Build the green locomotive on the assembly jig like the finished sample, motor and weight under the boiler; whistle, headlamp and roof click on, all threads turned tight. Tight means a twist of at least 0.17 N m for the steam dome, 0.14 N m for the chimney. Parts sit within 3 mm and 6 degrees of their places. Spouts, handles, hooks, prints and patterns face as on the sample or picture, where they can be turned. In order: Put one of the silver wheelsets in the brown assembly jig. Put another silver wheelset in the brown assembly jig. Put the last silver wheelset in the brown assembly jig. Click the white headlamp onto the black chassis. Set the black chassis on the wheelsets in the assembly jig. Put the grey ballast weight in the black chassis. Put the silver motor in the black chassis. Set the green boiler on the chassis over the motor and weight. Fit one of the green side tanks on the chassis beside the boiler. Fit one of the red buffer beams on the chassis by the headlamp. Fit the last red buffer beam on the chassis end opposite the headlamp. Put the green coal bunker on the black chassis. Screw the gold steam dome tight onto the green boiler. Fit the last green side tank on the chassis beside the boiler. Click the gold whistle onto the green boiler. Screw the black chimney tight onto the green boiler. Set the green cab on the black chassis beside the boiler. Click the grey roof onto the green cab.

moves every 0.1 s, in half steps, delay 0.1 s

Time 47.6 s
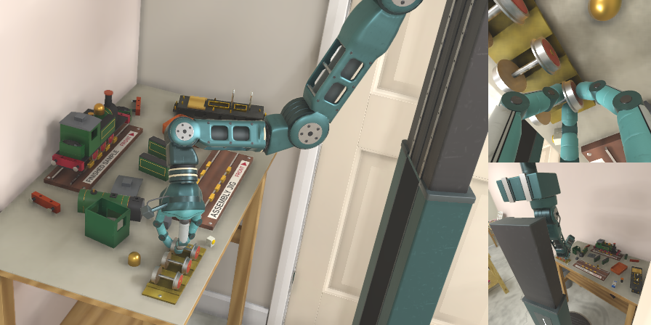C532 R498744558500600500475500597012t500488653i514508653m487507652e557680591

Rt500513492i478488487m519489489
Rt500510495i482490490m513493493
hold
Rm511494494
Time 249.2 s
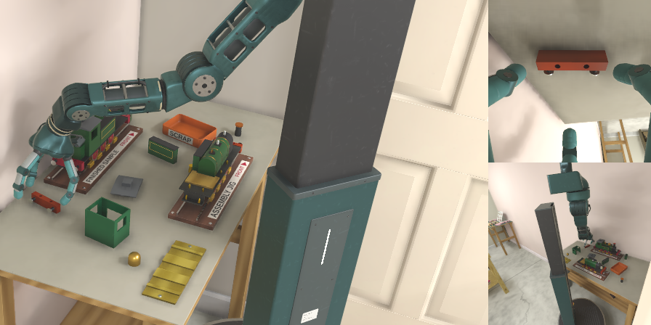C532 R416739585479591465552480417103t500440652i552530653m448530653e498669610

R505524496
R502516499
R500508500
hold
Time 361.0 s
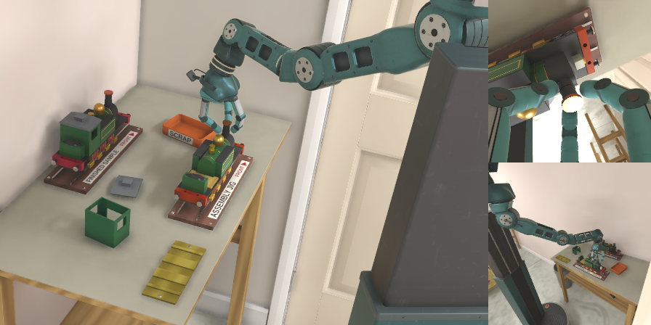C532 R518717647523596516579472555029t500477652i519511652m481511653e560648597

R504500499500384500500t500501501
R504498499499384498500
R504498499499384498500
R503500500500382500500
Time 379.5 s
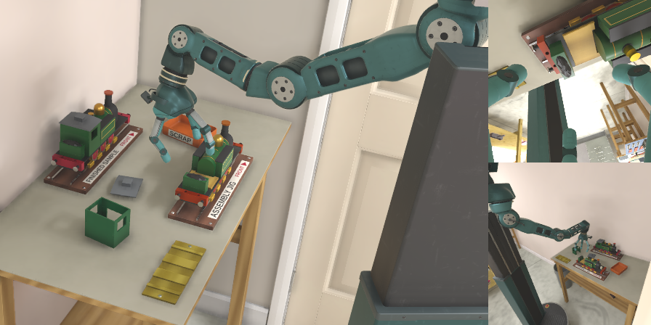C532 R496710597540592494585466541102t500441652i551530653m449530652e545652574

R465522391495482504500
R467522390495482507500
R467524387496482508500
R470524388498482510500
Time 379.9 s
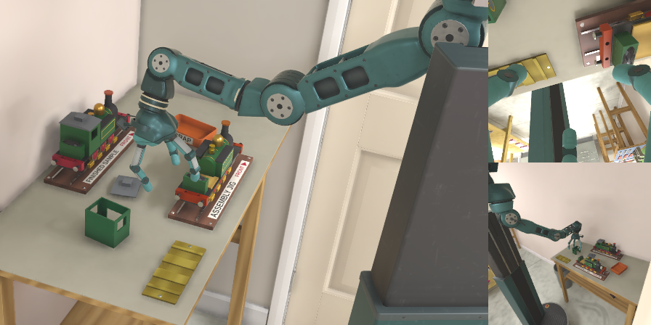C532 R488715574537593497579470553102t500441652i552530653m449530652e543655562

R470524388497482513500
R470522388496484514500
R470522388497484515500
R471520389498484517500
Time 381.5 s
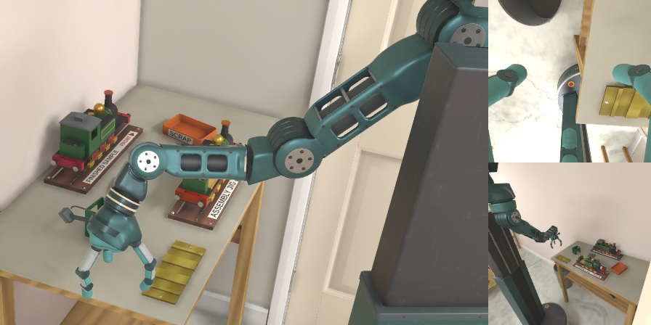C532 R471728507501600501565499576102t500441652i552530653m448530652e547662532

hold
hold
B502500501
B509500504
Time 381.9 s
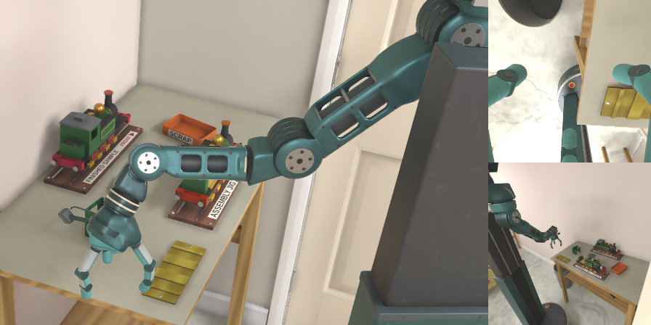C532 R471728507501600501565499576102t500441652i552530653m448530652e547661532

B520500508
B532500512
B542501516
B550501520
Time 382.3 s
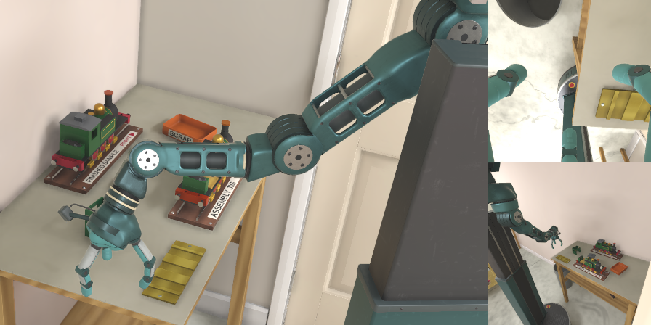C532 R470728514500600501563499578102t500441652i552530653m448530652e544661541

B557501523
R500500500 B563501524
B568502527
B570502528
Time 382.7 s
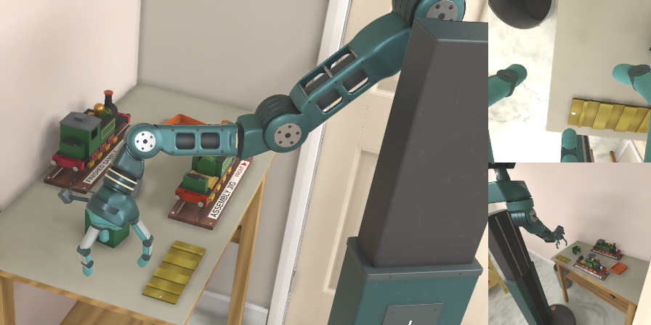C532 R467728527500600501558499581102t500441652i552530653m448530652e539661562

B571502527
B570502526
B568502525
B563501524
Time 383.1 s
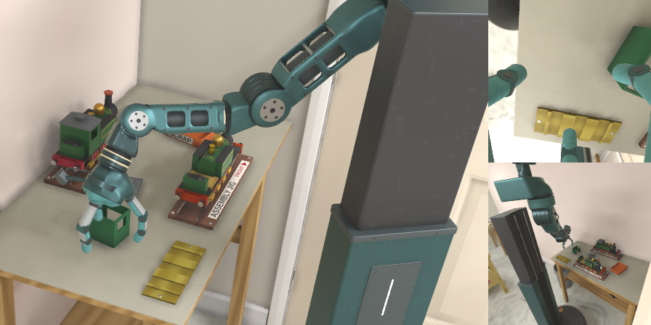C532 R461728545500600501551499586102t500441652i552530653m448530652e530661585

B557501521
B549501519
B540501516
R502500499 B530501511
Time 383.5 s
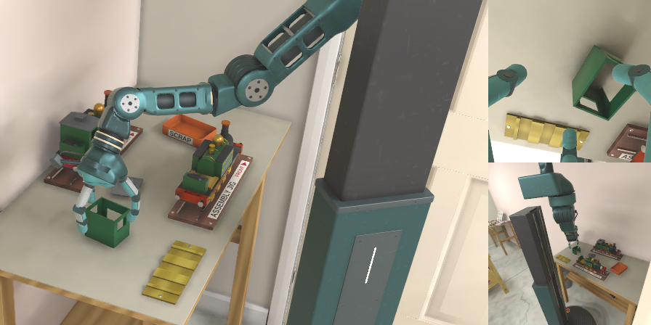C532 R456728559501600501546499589102t500441652i552530653m448530652e523661601

B520500507
hold
hold
hold
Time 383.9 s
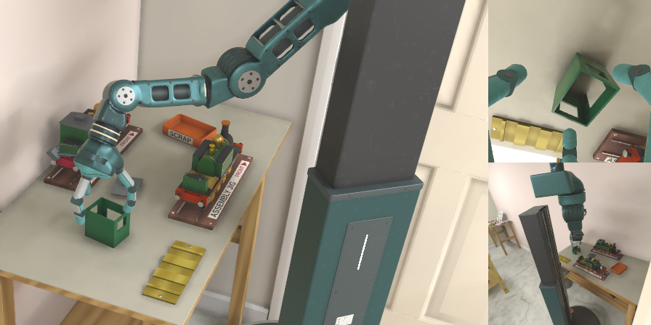C532 R454728563501600500544499590102t500441652i552530653m448530652e521662605

hold
hold
hold
R504514502
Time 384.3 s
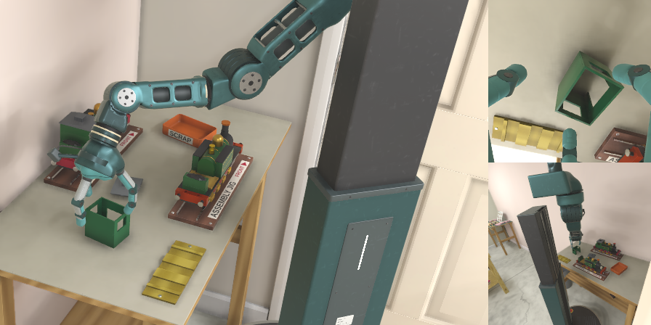C532 R454728562500600501544499590102t500441652i552530653m448530652e521662605

R509526498498498501500
R510528497
R504518499
R500512500
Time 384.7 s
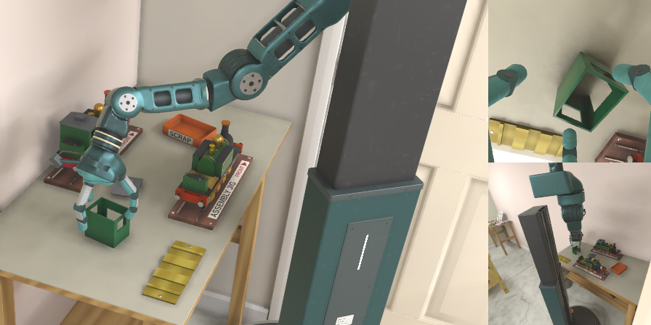C532 R455732562500600500544500590102t500441652i552530653m448530652e522662605

R498508501
hold
hold
hold
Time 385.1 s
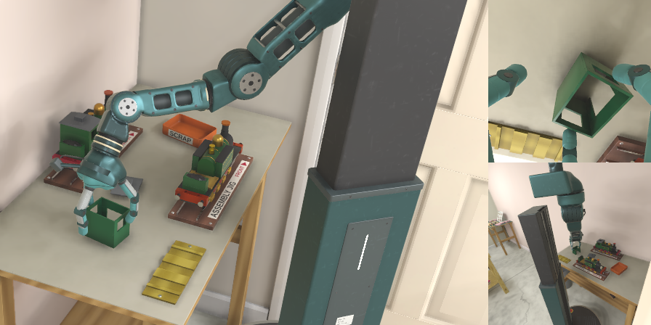C532 R455734562500600500544500590102t500441652i552530653m448530652e522662605

Ri490494500m510494500
Ri489493500m511493500
hold
Ri491495499m507496500
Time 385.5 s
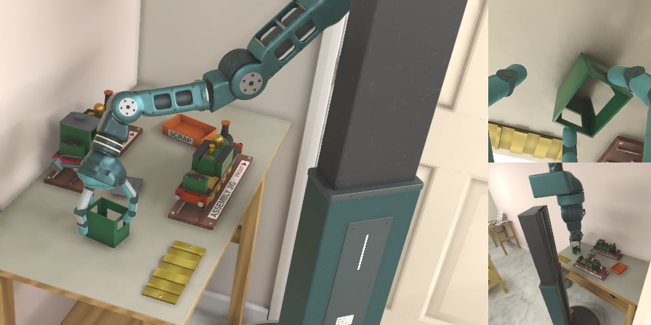C532 R455734562500600500544500590092t500441652i545526653m455526653e522662605

Ri487492498m511494499
Ri485491498m515491498
Ri485491498
Ri485491498
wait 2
R503490503499498498500
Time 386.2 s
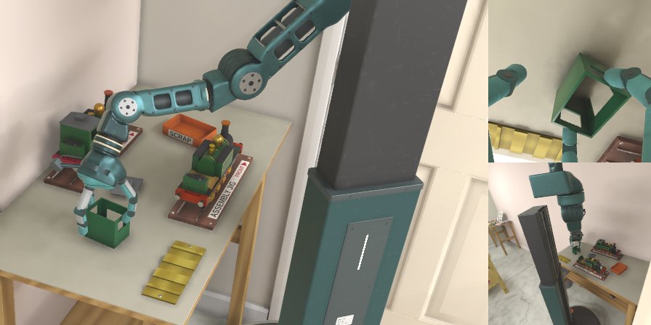C532 R455734562500600500544500590091t500440652i544525653m455526653e522662605

R509478508497498497500
R520466518498496494500
R527458527499494493500
R539448538498492491500
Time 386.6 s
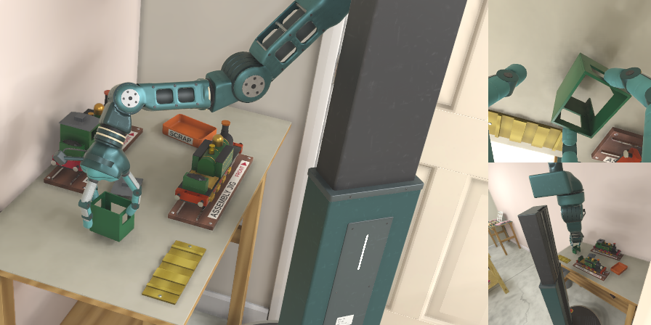C532 R459728565503600499541500591091t500441652i544525653m455526653e525666608

R548442546500490490500
R561440556502490490500
R568438561504490492500
R575442566503490495500
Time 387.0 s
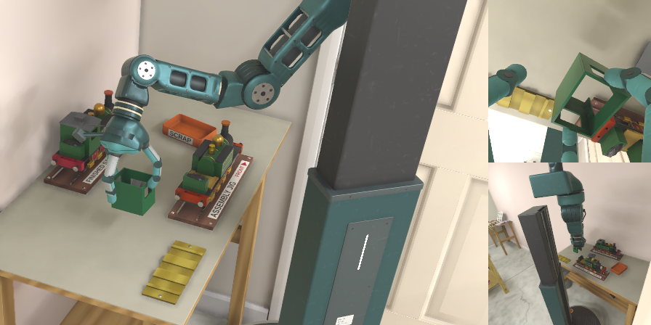C532 R471716576508600499534498594091t500441652i544525653m455526653e533673614

R574444568505492496500
R577450569504492499500
R576458567504494502500
R575470566501496504500
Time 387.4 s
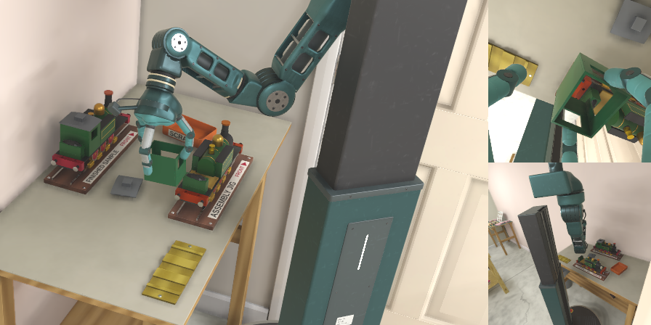C532 R486705590508600502529496595091t500441652i544525653m455526653e543679621

R570480559499498506500
R563490552499500506500
R555496545499500506500
R543504537499502506500
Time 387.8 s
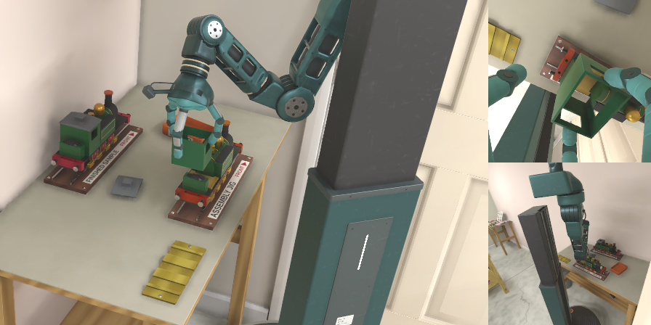C532 R499702601502600501529498596091t500441652i544525653m455526653e555683626

R534510529499502506500
R521516516500502503500
R509518508
R501514502
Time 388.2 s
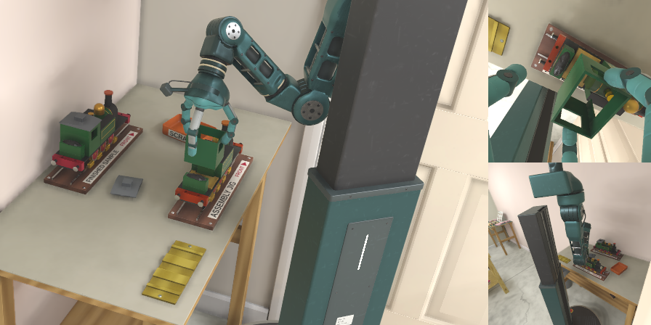C532 R504705605500600500530500595091t500441652i544525653m455526653e564685628

hold
hold
hold
hold
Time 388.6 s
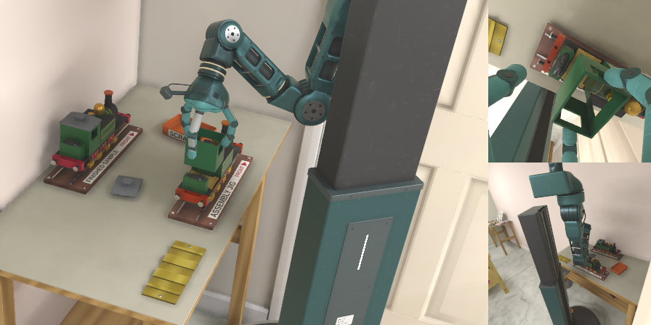C532 R504706605500600500530500595091t500441652i544525653m455526653e564685628

hold
hold
R499500498
hold
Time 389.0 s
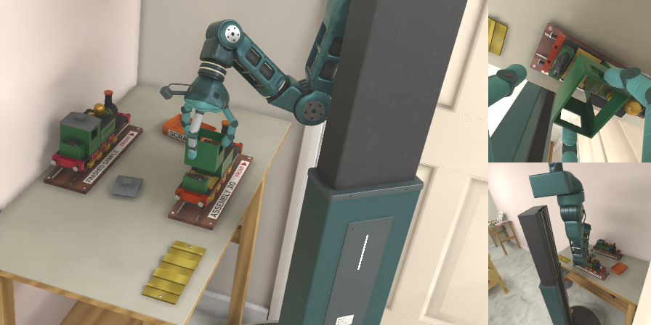C532 R504706605500600500530500595091t500441652i544525653m455526653e564685628

hold
hold
R501502502
R503506503497500500500
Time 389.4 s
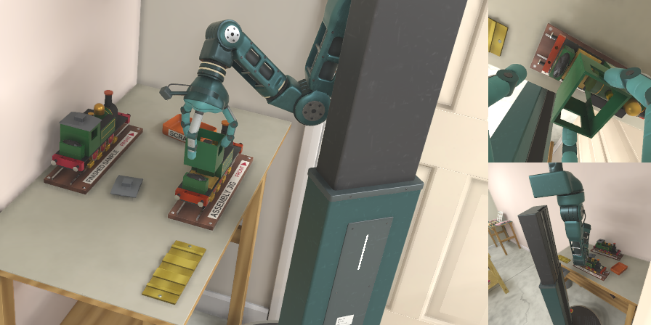C532 R504706605500600500530500595091t500441652i544525653m455526653e564685628

R503510503
R501512502498500501500
R500512500
R500512500
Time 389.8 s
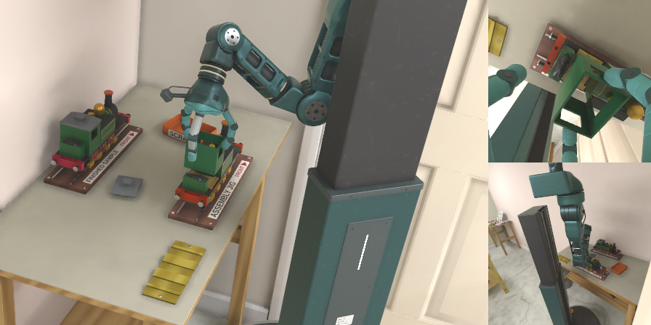C532 R504709605499600499530501595091t500441652i544525653m455526653e566685628

R500512500
R500512500
R500510500
R502510499
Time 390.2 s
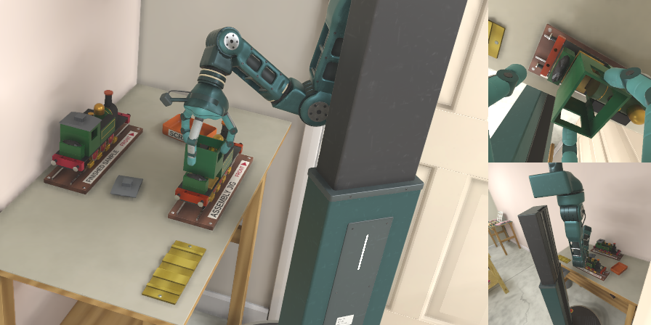C532 R504711605499600499530501595091t500441652i544525653m455526653e567685629

R503512500
R500512500
R500510500
R500510500
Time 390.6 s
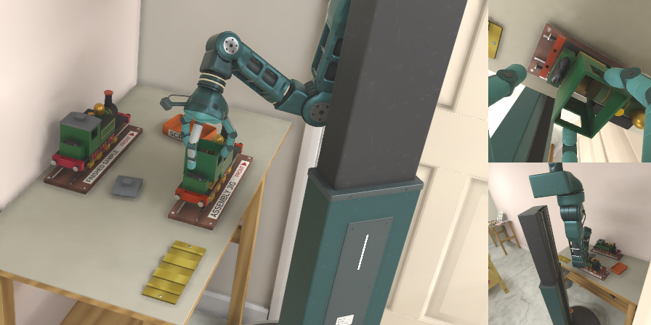C532 R504714605499600499530501595091t500441652i544525653m455526653e569686629

R500512500
R500512500
R500510500
R500510500
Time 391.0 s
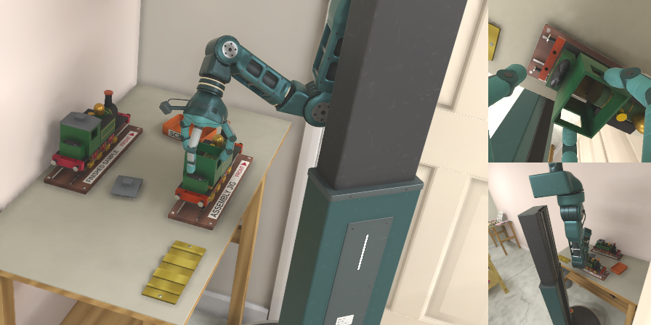C532 R504716605499600499530501595091t500441652i544525653m455526653e570686629

R500512500
R501512502
R500512500
R500510500
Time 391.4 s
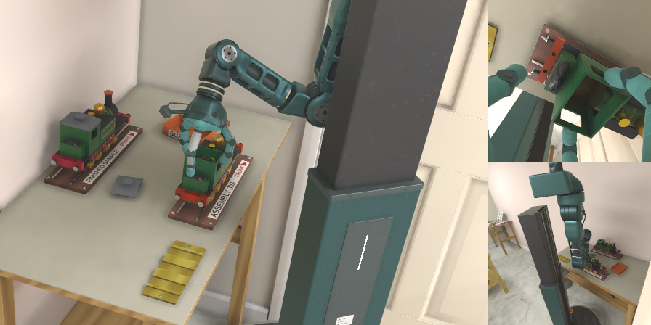C532 R504718605499600499530501595091t500441652i544525653m455526653e571686629

R500510500
R501508502
hold
hold
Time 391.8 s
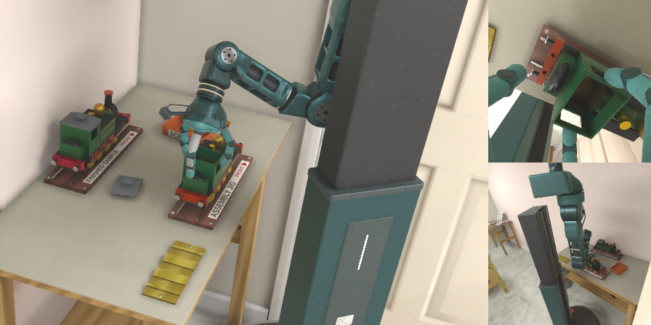C532 R504719605499600499530501595091t500441652i544525653m455526653e571686629

Ri506504500m492505500
Ri515509499m485509499
Ri516509499m484509499
Ri513508499
Ri502501500m499500500
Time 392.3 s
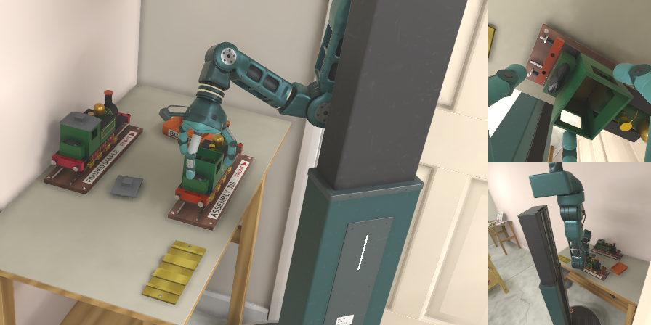C532 R504720605499600499530501595112t500441652i557533652m442534652e571686629

Ri497498500m504498500
Ri495497501m505497501
hold
hold
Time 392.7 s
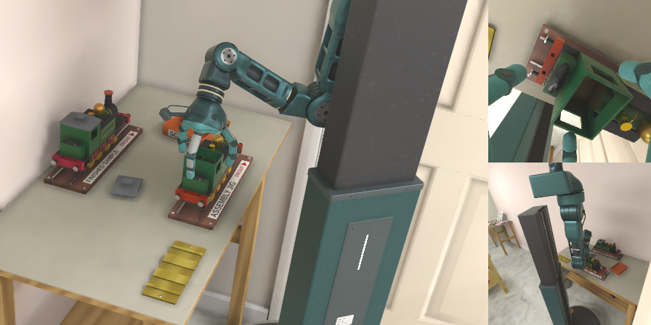C532 R504720605499600499530501595109t500441652i556532652m444532652e571686629

hold
R500486500t500501500i496498500m504497500
R499470498501496502500t500506500i491495500m509495500
R494464499510480510500t500509500i490495500m510494500
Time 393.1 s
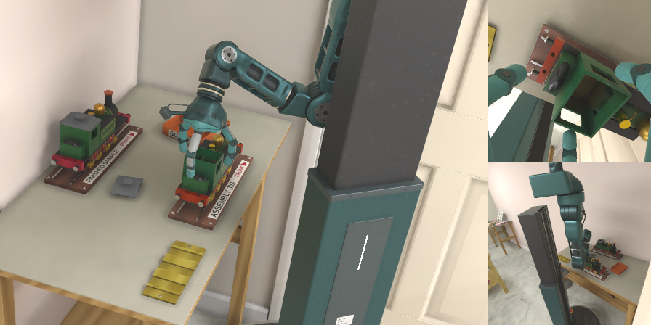C532 R504717605499600499529501596101t500443652i551530653m449530653e570686629

R487466500521464519500t500508500i490494500m510494500
R480466501529450528500t500505500i490494500m510494500
R473466502532440533500t500504500i490494500m510494500
R466472502536434538500t500508500i496497500m504497500
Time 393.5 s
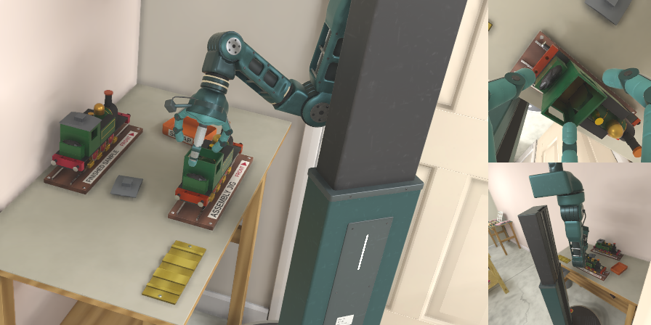C532 R500710606479597514498485599076t500451652i539523653m461522653e567685627

R457480504539430541500t500505500i495497500m504497500
R453488505539428538500t500505500
R451496507539426535500t500501500i498499499
R448504506543424530500t500505499i494496498m507496498
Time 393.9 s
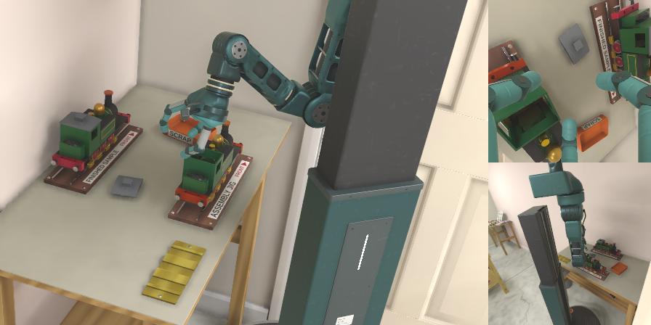C532 R489706607445581519460454579066t500457652i535520653m465520653e568686627

R447510508544422526500t500502500i499500500m501500500
R447514508546422519500t500504499i496498499m504498499
R448518509547422513500t500500501i502501501m497501501
R450522508548422507500
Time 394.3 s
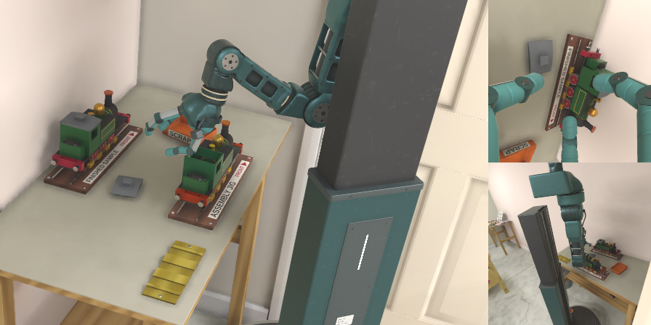C532 R478709609427568507437428530059t500461652i532518652m468518652e566685627

R451526509548422502500
R454530510546420493500
R458534512545420486500
R460538512543422477500
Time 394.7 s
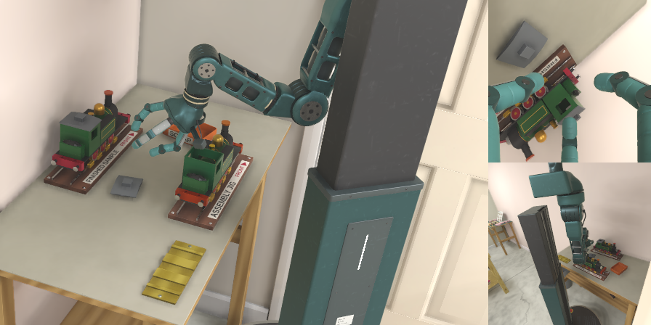C532 R468715611431571488435431468062t500460653i534519653m466520653e558684625

R465542511543426470500
R470546511541430461500
R478552511540434457500
R483552511537440457500
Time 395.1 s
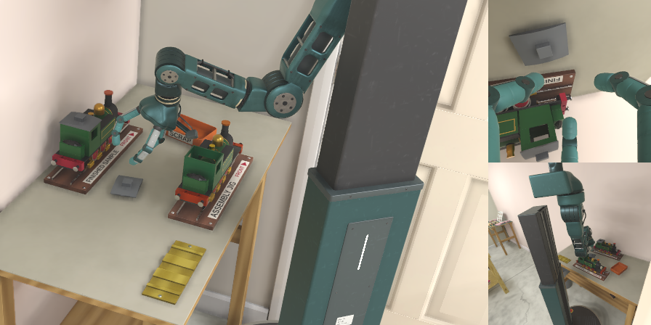C532 R463725613460590483450462422063t500460653i534519653m466520653e541678622

R489552509534446459500
R494546508528452464500
R498542507524458470500
R499536508519464476500
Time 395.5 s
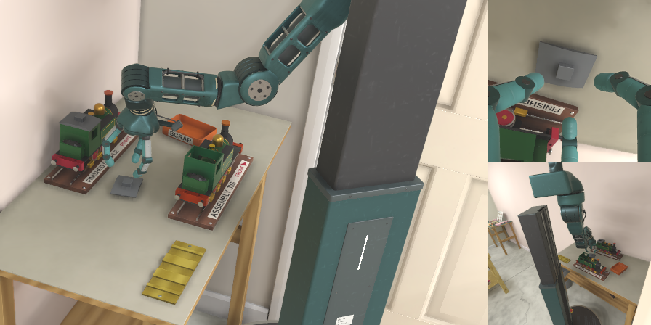C532 R462735615490599493475491404063t500460653i534519653m466520653e527670618

R501530507514470483500
R501524504510478490500
R501518502505488493500
R498510501
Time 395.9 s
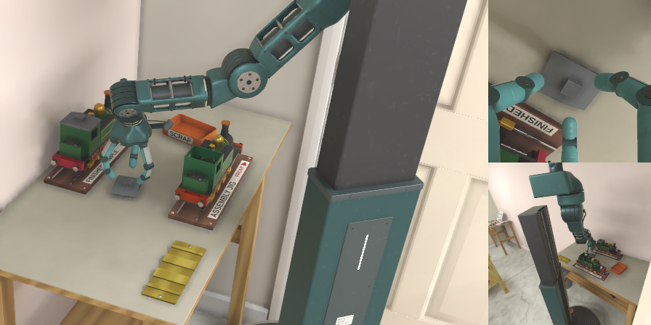C532 R462741616500600500492500400063t500460653i534519653m466520653e522665615

R500504500500498500500
hold
hold
R498512501t500504500i497498500m503498500
